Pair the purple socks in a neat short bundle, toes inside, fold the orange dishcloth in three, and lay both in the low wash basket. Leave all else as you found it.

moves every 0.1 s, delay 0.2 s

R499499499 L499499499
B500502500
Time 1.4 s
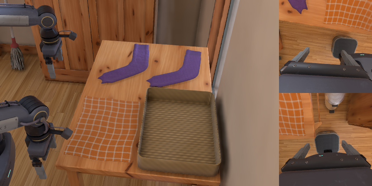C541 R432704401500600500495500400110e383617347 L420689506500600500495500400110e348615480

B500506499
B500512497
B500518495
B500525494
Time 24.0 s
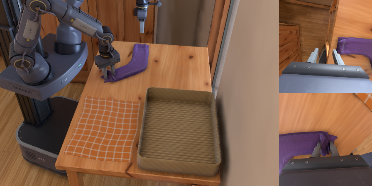C541 R470730545503600502415504448020e411621525 L510714633500600497493497400053e443620655

R503503503 L501496518
R503503502499500501495 L501497512
R504503503500500500495 L500498505
R504502503500500500500
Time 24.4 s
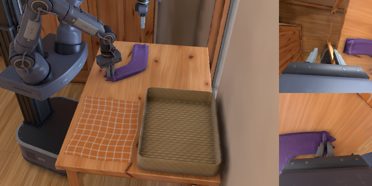C541 R471730546503600501415503448007e412622526 L511712641500600497493497400053e441620656

R503502502
R502501502
R501501501
hold
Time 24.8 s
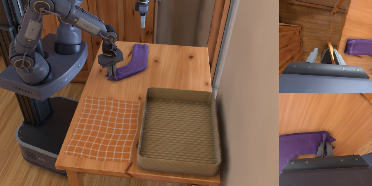C541 R473730547503600501415503448007e413622527 L511712642500600497493497400053e441620656

hold
hold
R501497503500499500500
R503491506500498500500
R507481512500494500500
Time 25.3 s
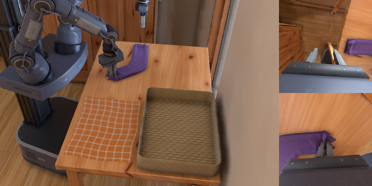C541 R474729547502600501415503447007e413622527 L511712642500600497493497400053e441620656

R512474517500491500500
R517471524499488500500
R521471530499485500500
R524475533500483500500e518509511
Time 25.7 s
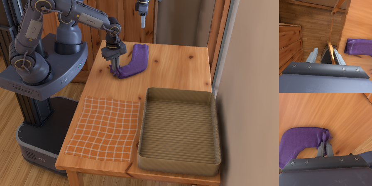C541 R479720554502600501422502438007e414622529 L511712642500600497493497400053e441620656

R525482534500482500500e523513513
R525491534499481500500
R525498536499481500500 L499499500
R526506536500481500500
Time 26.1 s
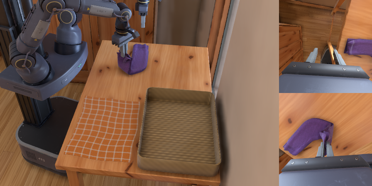C541 R490712569501600500441501420007e423627536 L511712642500600497493497400053e441620656

R525512534500483500500
R522517530500484500500
R519519527500486500500
R516520522500488500500
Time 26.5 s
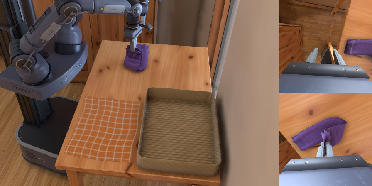C541 R500717584500600500463500407007e434638546 L511712642500600497493497400053e441620656

R512519518500490500500
R509515513500493499500
R506509508500495499513
R502503503
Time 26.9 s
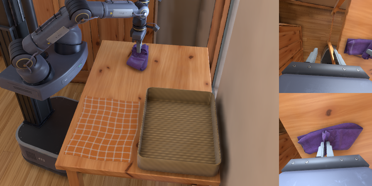C541 R506725592500600500477500403007e441647553 L511712642500600497493497400053e441620656

R500499501501499500529
R499497500
R499496499
hold
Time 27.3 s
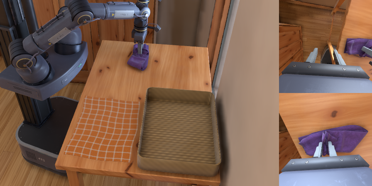C541 R507725593500600500479500402033e442648553 L511712642500600497493497400053e441619656

hold
hold
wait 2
R498491499 L499499495
R497482498 L498499489501500500500
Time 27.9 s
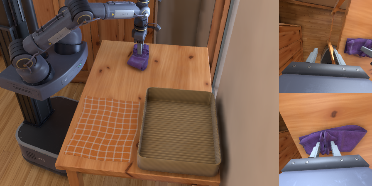C541 R507725593500600500479500402036e442648553 L511712642500600497493497400053e441620656

R492473495500501499500 L497499481
R484470489500502500503 L496499473
R472473481500502500500 L495499464501500499500
R462482473500503500505 L495500457502500499500
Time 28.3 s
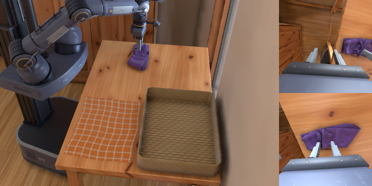C541 R504715591500600500478500402036e438642551 L510712635500600498493498400053e442619655

R456491469500504500500 L494500452502500500500
R455498467500504500500 L494500451502500500500
R454502467500504501500 L495500451
R453504467500504501505 L495500450501500500500
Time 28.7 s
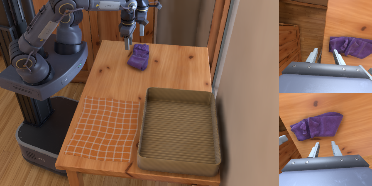C541 R488711578501600500473501404041e424628538 L509713615500600501493501400053e446620649

R453504467500504501500 L494499450502500500500e516506479
R454504468499504500500 L494500452
R453505468499504500500 L494501452501500499500
R454505468500503500504 L495501452501500499500
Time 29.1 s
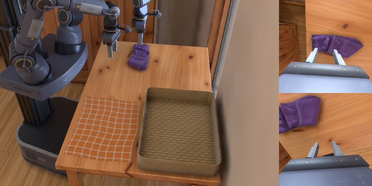C541 R468713564501600500467500405046e408619528 L507713594500600503493503400053e453622640

R455504468500503501500 L495503453502500500500
R459504471500504501500 L495506456
R468503478 L495508462501500500500
R479502486500502500500 L496507470
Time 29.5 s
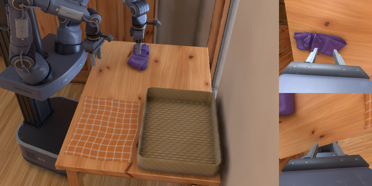C541 R450715551501600500463500407050e390615520 L505715575500600506493506400053e458626627

R490500494 L498505481
L498503487500500499500
L499501495
hold
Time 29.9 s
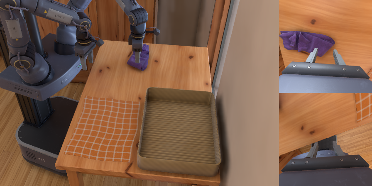C541 R444715547501600500461501408050e384615518 L504717565501600507494507400053e460628619

hold
hold
L499500500
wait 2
R500500501
hold
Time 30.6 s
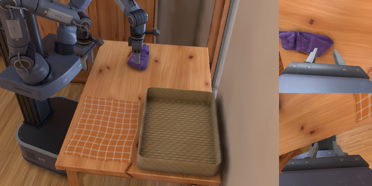C541 R444715547500600500461500408050e385615518 L504718564501600507494507400053e460629619

hold
hold
L500508498
L501517496
R499500500 L502525495
